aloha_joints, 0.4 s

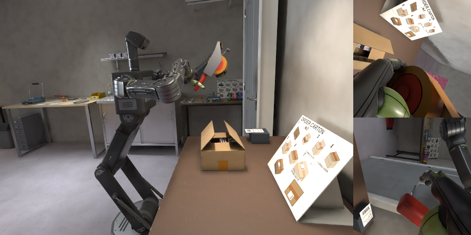R joints 87 34 -67 126 67 -60 -28, 431 31 395, 75 19 -63, -28 96 -4, 96, tips 16 -36 106, 21 130 107, 4 130 108, -13 131 104, -31 125 83. L joints 87 41 -61 88 127 -57 108, 524 30 530, -18 -96 21, -49 27 83, 96, tips 16 9 123, 22 -111 120, 5 -108 125, -12 -106 122, -28 -102 104. Torso joints 467. Base. Camera 521 -1235 528, -20 95 -23, 98 19 -7
[1.515, 0.724, -1.071, 1.534, 2.221, -1.000, 1.880, 1.00, 0.016, 0.009, 0.123, 0.022, -0.111, 0.120, 0.005, -0.108, 0.125, -0.012, -0.106, 0.122, -0.028, -0.102, 0.104, 1.513, 0.600, -1.165, 2.204, 1.175, -1.044, -0.492, 1.00, 0.016, -0.036, 0.106, 0.021, 0.130, 0.107, 0.004, 0.130, 0.108, -0.013, 0.131, 0.104, -0.031, 0.125, 0.083, 0.467, 0.000, 0.000, 0.000]

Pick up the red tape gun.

[1.517, 0.723, -1.071, 1.533, 2.222, -1.001, 1.883, 0.93, 0.013, -0.020, 0.124, 0.019, -0.078, 0.126, 0.006, -0.086, 0.126, -0.010, -0.096, 0.124, -0.028, -0.102, 0.104, 1.460, 0.614, -1.190, 2.139, 1.161, -0.981, -0.583, 1.00, 0.015, -0.036, 0.106, 0.021, 0.130, 0.107, 0.004, 0.130, 0.108, -0.013, 0.131, 0.104, -0.031, 0.125, 0.083, 0.467, 0.000, 0.000, 0.000]
